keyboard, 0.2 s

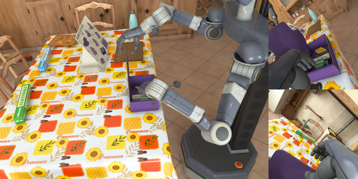R -81 520 963, -34 94 -1, -94 -34 -4, 43, tips 15 18 124, 21 76 125, 3 76 125, -13 76 122, -27 79 109. L 24 703 807, -3 98 22, 27 22 -94, 48, tips 15 -15 124, 21 -79 126, 4 -79 125, -12 -79 122, -27 -81 109. Base. Camera 1593, -5 62 78, 100 8 0

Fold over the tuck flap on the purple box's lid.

R> x1 middle 1 0 0 L> a11 f13 w26 k5 e9 j1
